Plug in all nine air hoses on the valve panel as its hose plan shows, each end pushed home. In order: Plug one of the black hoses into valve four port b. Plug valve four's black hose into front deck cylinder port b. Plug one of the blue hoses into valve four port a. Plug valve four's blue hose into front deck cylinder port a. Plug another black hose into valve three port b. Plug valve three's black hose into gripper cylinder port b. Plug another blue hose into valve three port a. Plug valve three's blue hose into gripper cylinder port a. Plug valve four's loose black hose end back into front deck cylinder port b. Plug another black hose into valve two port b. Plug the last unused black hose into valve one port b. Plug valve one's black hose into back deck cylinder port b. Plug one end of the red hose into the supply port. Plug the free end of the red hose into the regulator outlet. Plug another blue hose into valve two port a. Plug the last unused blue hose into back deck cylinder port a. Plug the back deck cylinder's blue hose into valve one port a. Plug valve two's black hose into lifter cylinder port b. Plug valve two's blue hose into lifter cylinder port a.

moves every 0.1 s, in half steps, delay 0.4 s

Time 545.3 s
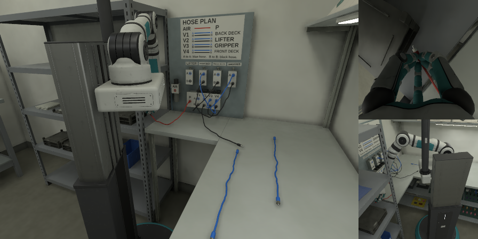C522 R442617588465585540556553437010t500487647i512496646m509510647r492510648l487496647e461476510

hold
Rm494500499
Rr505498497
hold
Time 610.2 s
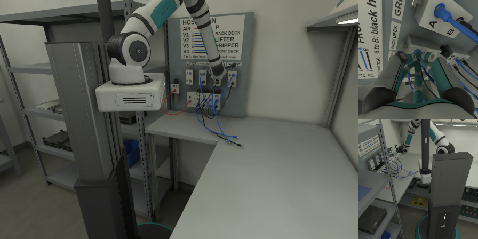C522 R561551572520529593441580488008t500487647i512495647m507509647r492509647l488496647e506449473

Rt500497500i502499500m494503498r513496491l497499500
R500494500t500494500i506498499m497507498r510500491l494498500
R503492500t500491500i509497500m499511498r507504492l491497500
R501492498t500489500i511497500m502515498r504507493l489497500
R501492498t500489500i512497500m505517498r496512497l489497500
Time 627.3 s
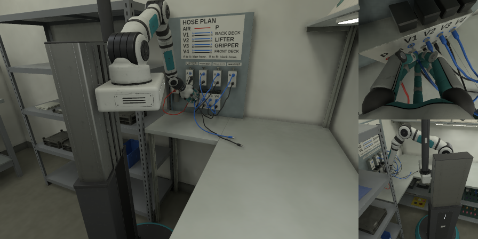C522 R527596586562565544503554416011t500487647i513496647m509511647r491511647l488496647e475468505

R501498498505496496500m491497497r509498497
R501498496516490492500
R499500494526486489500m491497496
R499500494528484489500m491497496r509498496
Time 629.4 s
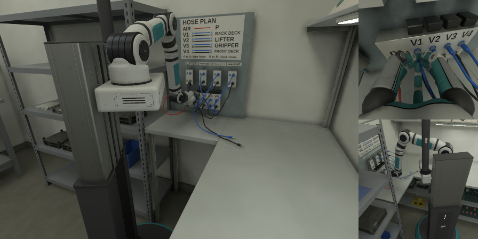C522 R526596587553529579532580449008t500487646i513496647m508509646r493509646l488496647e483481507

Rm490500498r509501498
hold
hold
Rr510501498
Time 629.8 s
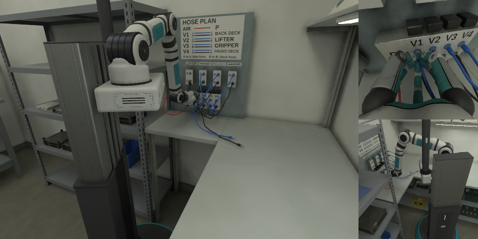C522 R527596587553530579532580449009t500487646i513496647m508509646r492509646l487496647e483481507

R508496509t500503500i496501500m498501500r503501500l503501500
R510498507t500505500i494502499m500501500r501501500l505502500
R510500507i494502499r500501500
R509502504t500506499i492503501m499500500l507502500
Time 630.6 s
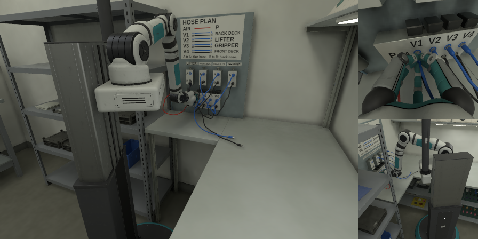C522 R528597588553529579532580449011t500490648i511497649m509512647r490512647l489497649e484482508

Rt500519488i471508484m486481485r514482486l529508484
Rt500532474i452513465m476466466r524467467l548513465
Rt500541459i442516442m471459447r530459448l559515442
Rt500539462i442516439l558514439
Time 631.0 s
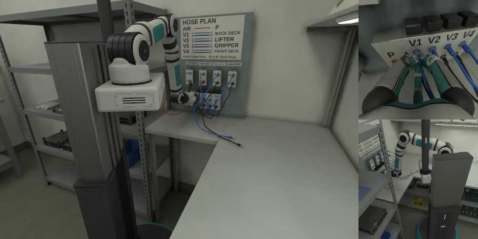C522 R528597588553529580533580449011t500492649i511499648m509513648r490513647l488498649e484482508

Rt500537464i443516437m471462449r529463450l558514437
Rt500536465i443516436l558515436
hold
R505498504492504504500
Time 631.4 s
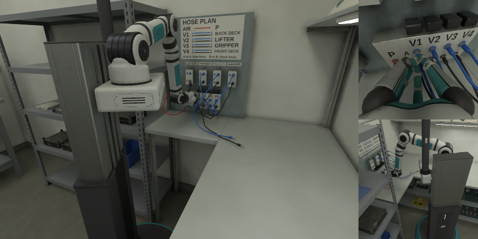C522 R527597588553529580533580450003t500497646i508500651m508510646r491510646l492500651e484482508

R504494505482510507500
R504490508480512507500
R503492510481510508500
R506494512487508508500
R509498514492504504500
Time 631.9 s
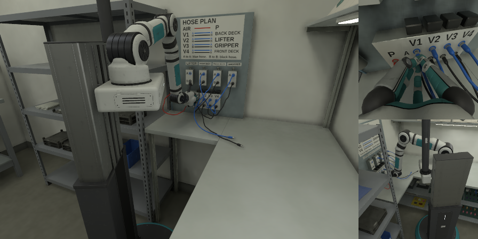C522 R527597588554532578531578446003t500497646i508500651m508510646r491510646l492500651e483479507

R511498516
R514500515
hold
R510502510
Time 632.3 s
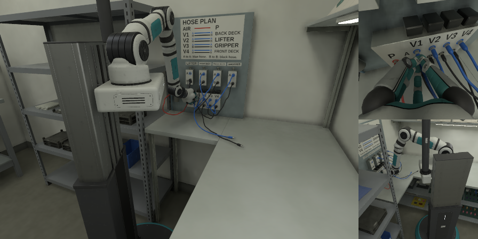C522 R527596588557544570523573436003t500497646i508501651m508510646r491510646l492500651e480474506

R508500509
Ri443515436l558514436
hold
hold
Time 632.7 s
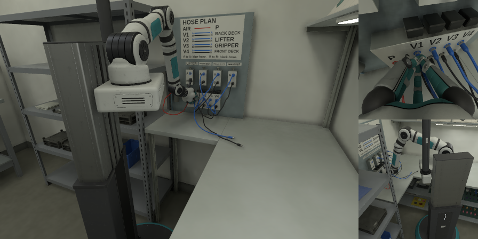C522 R527596589557544569523572435003t500497646i508501651m508510647r491510646l492500651e480475506

R510500510
hold
R510500513
R512502514
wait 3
R508500509
R506500505
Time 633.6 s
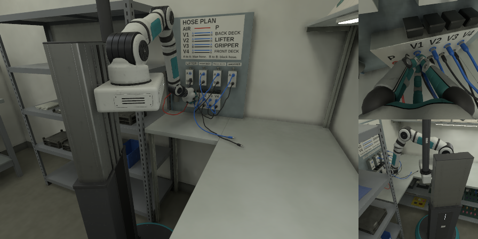C522 R527596589557544569523572435003t500497646i508501651m508510647r491510646l492500651e480475506

R502500501
R500498497
hold
R501500496
hold
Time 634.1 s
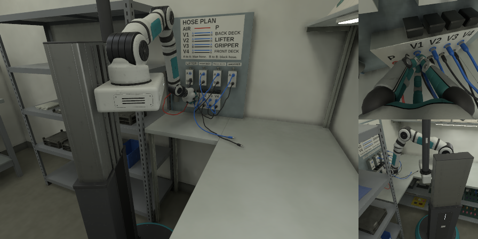C522 R527596589557544570523572435003t500497646i508501651m508510647r491510646l492500651e480475506

Rl558515436
hold
hold
R501500498t500531471i447514445m474465456r527466457l554514445
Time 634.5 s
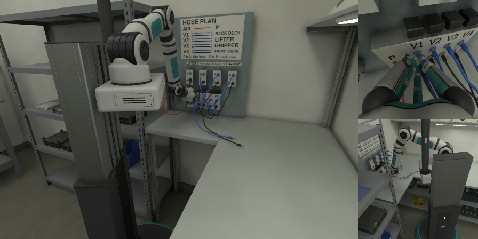C522 R527595589557544570523573435003t500497646i508500651m508510646r491510646l492500651e480474506

Rt500509489i467508472m485480479r516481480l534508472
Rt500485499i495499490m502504497r499504497l505499490
Rt500491501i501497496m500502501r501502501l500498496
R495492496t500495501i503497495m497499501r503500501l497498495
R489484494t500496502i505497498m498500502r503501502l495498498
R485478496t500493501i507497499m500503500r501503500l493497499
R484476498t500490500i509497500m503507499r499507499l491497500
R487482498t500489500i511497501m506509499r495509499l489496501
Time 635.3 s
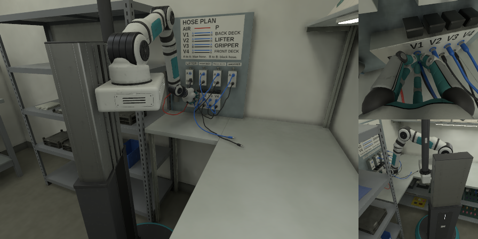C522 R528596590557544570523572435012t500489644i509498647m510512645r489511645l491497648e480474506

R492492497t500488501i511496501m507510500r493509500l489496501
Rt500491501i510497501m506508500r493507500l490497501
hold
Rm502502500
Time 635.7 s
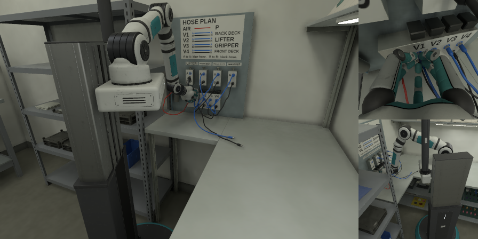C522 R525592589557544569523572435022t500481646i518494646m511516647r490516647l482494646e478470505

hold
R498494496
R487484488
R472472477497498500500
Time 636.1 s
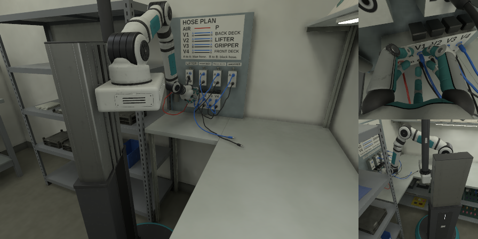C522 R524591589557545569523572435043t500470647i528491647m517524647r483524647l472491647e478470505

R460462460495498504500
R452456444495502506500
R445458429496510509500
R445462419496518512500
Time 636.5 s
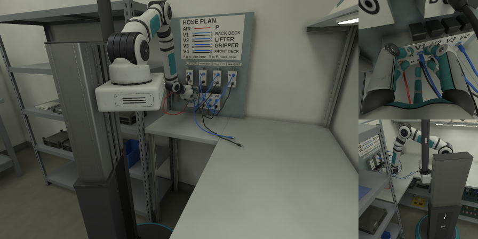C522 R523590588557545569523572435044t500470647i529491647m518525647r482524647l471491647e477468504

R451468411498522513500
R460472406498526513500
R474480404498532513500
R489486404499534512500
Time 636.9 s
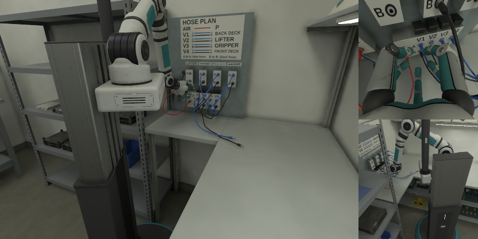C522 R511580574556550565516571431044t500470647i529491647m518525647r482524647l471491647e468452496

R504494408497536510500
R513498412497538510500
R521502418498538509500
R526504422500536507500
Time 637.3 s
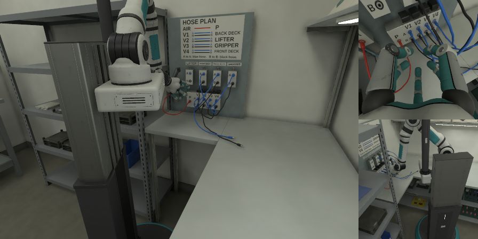C522 R505575556562557554497571429044t500470647i529491647m518525647r482524647l471491647e463443489

R530506430501536506500
R532508437501538506500
R532510444501538506500
R534512451502536504500
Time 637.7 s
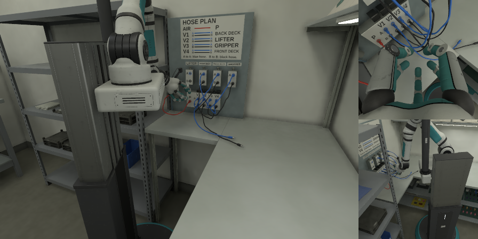C522 R508575534571563533470569433044t500470647i529491647m518525647r482524647l471491647e462438483

R535512456504536505500
R537512460504538505500
R539514464505536504500
R538516469506536502500
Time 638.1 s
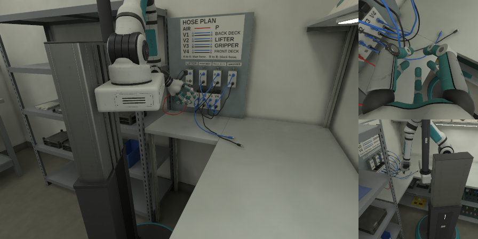C522 R515577520574566514450567445044t500470647i529491647m518525647r482524647l471491647e465439483

R539516471506536502500
R539516474508536503500
R541516475509534502500
R541516478509534502500
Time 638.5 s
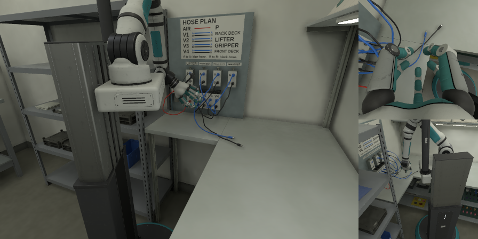C522 R524581512573568495435567464044t500470647i529491647m518525647r482524647l471491647e472441485

R543518479509534502500
R543520482509534502500
R543520482510536500500
R545518483510536500500
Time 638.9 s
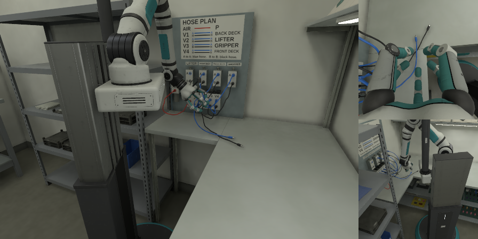C522 R533585506568570480427567487044t500470647i529491647m518525647r482524647l471491647e480445487

R545518483510534500500
R544520485512532501500t500503500i498500500m499498500r501498500l503501500
R544520485513534500500t500503499i497501499m498497499r502497499l504501498
R543520482511534498500t500506497i492502497m495493497r505493497l509503496
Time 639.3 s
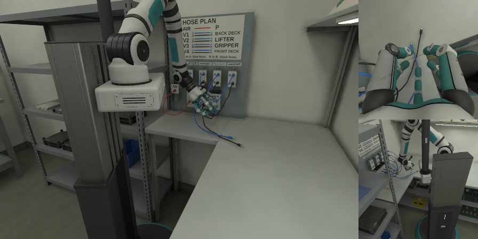C522 R543590502560573467426567513044t500470647i529491647m518525647r482524647l471491647e489450488

R545520483511534498500t500501500i499500500m500499500r501500500l501500500
R544518485513532500500i500500501m500500501r500501501
R536514485511526498500l497499502
R527510487508522499500
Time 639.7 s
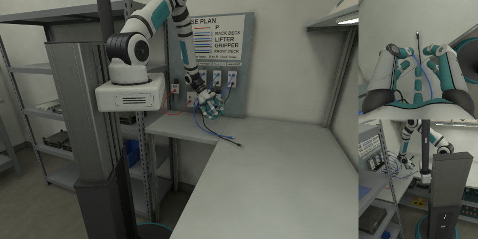C522 R553595499550576459433564537039t500472647i527491646m516523646r483523646l474491646e498456487

R519508492506516499500
R512504494506510499500
R505502496
hold
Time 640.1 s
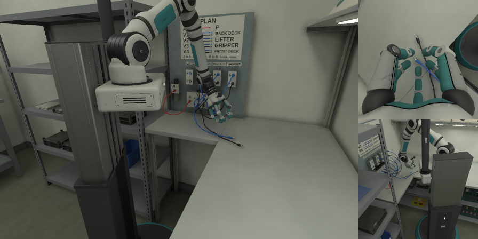C522 R562599496541580455444560557038t500473647i526491647m516522647r484522647l474492647e505461485

hold
hold
hold
hold
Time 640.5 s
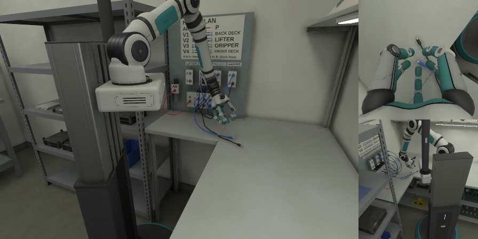C522 R565600496538581455448559562038t500473647i526491647m516522647r484522647l474492647e507462485

R497498498
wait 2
R506510489t500502500i498501500m499498500r501498500l502501500
R513526480502500501500t500503499i496501499m498497499r502497499l503501499
R520542470503500502500t500506498i491503497m495493497r505493497l508503497
R526550462505500504500t500501500i499500500m499499500r500499500l501500500
R531558455505500504500r499501501
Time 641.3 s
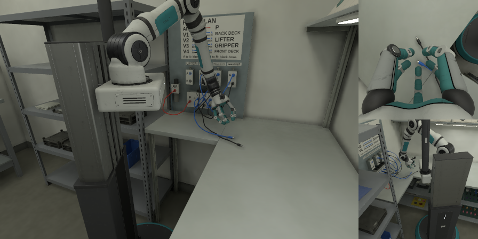C522 R565601496538581455448559562038t500473647i526491647m516522647r484522647l474492647e507462485

R532562457505500504500i503499501
R523554465506500502500m501502501
R515542476
R508532486
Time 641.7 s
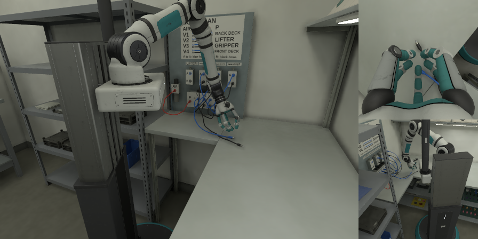C522 R571613487535583457446556564030t500476646i522493646m513518646r486519646l478493646e515470482

R503522492500498500500
R501514496
R498510496t500502500i499501500m499498500r501499500l501501500
R497506498t500502499i498501499m498498499r502498499l502501499
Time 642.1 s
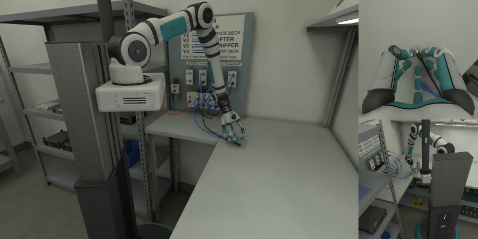C522 R576624482534585459446553565033t500476647i523492646m514520647r485520647l477492646e521478480

R496504502t500505498i494502497m496494497r504494497l507502497
R496504502t500506497i491503496m495493496r505493496l509503496
R496502502t500504499i495502498m497496498r503496498l505502498
R496502502t500503499i496501498m497497498r503497498l504501498
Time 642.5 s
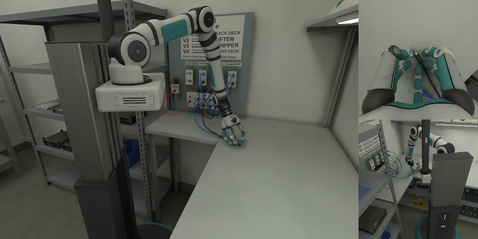C522 R576626482534585459445553565030t500477646i523493646m513518646r486518646l477493646e522480481

Ri497501499m498498499r502498499
R496498499t500498502i504499503m501503503r498504503l497499503
Rt500500503i501499504m500502504r500501504l499500504
Ri500500503m500501503r500502503l503501503
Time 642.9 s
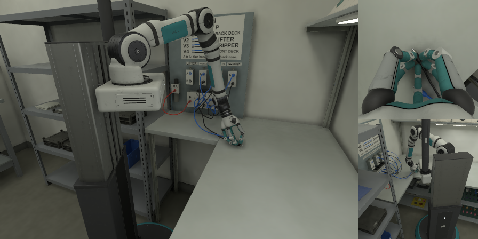C522 R575627483534585459445553565018t500482644i516495643m510513644r489513643l484495643e522481481

Rt500504501m499499502r501500502l502501501
Rt500505500i496501500m498498501r503498501l504501500
Ri496501500
Rt500503498i497501498m497498498r503499498l504501498
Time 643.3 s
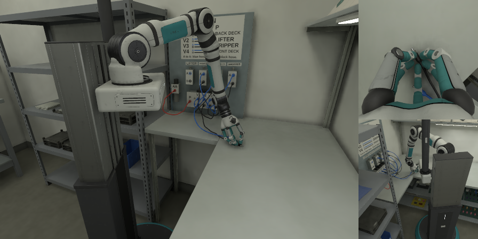C522 R575627483534585459445553565017t500482647i517494646m510512646r490513646l484495647e522481482

Rt500506497i492503496m494494496r506495496l509503496
Rt500501500i499501500m498500500r502500500l501500500
R498494499t500499501l499500501
R497490500t500499500r502501500l499500500
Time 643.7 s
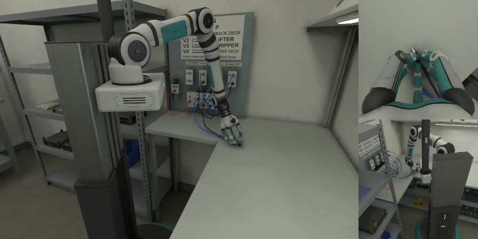C522 R575627483534585459445553565011t500486647i514495646m509510647r491510647l487496647e522481482

R496484502t500499500r503500500l499500500
R493474502
R492464504m497500499
R492464504r504499499
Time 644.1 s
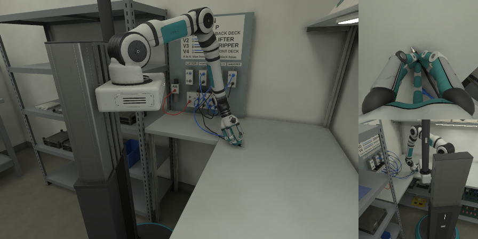C522 R575627483534585459445553564011t500487646i513496646m509511647r490511647l488496646e521480482

R495468504m496500499r504499499l501500500
R493468502t500501500m496499499r504499499
R492466504
R495476504m495499498r505498498
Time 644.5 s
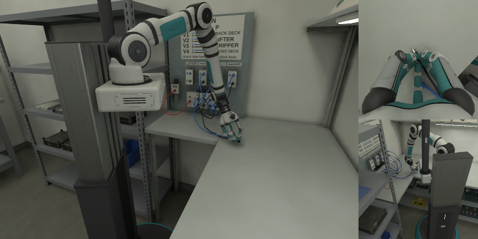C522 R574620484534585459445553565012t500487646i513496646m509511647r491511647l487496646e519475481

R497488500
Rm494499497
hold
Rm494498497r505498497
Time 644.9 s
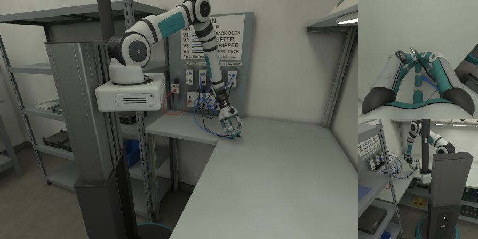C522 R573614485534585459445553564012t500487647i513496646m509511648r491511648l488496646e517470481

Rm494498497
Rm493498497r505497497
hold
hold
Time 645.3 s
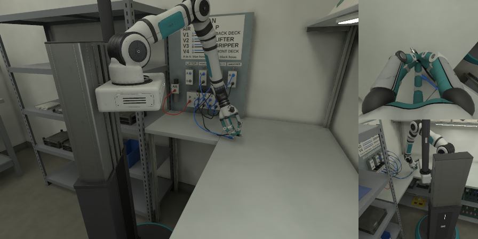C522 R573614486534585459445553564011t500487647i513496646m509511647r492511647l488496646e517470480

hold
Rr506498497
Rm493498497
Rm492498497
hold
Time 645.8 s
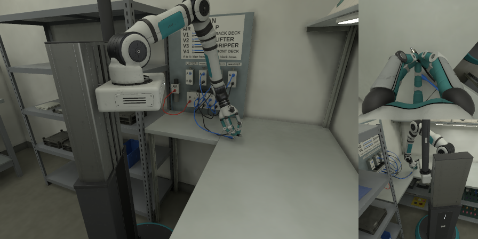C522 R573614486534585459445553564010t500487647i513496646m509511647r492511647l488496646e517470480

Rr506497497
Rr507497497
hold
hold
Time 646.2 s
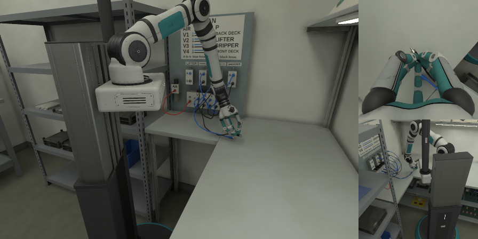C522 R573614486534585459445553564010t500487647i513496646m508510647r492511647l488496646e517470480

Rm492498497
hold
hold
Rr508497497
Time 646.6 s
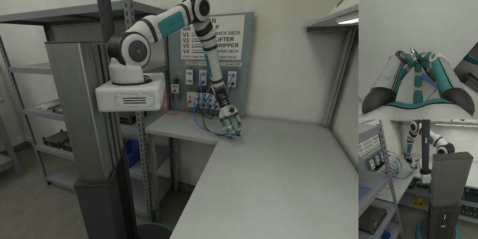C522 R573614486534585459445553564010t500487647i513496646m508510647r492510647l488496647e517470480

Rm491499497
hold
hold
hold
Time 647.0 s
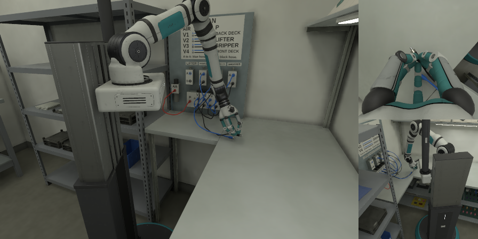C522 R573614486534585459445553564010t500487647i513496646m508510647r492510647l488496647e517470480

R478500499500502500500m491498496r508497496
R457502501500506503500
R435504504496508505500
R419508505495508506500
R408510506495508506500m490499496r509497496
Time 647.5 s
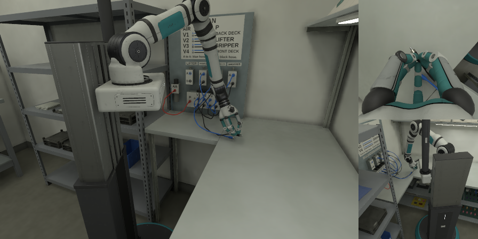C522 R572614486534585459445553565010t500487647i513496646m508510647r492511647l488496647e516469481

R403508510494510505500
R401506516492508504500
R402504522493506502500r509498496
R403502530
